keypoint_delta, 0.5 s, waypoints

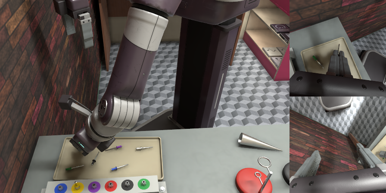R -191 346 677, 0 100 0, 64 0 -77, 94. L -161 506 412, -51 81 30, 50 0 86, 3. Camera 542, 0 65 76, 100 0 0

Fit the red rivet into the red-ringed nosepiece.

R500500500500500500500500500 L499492501511510494504507487
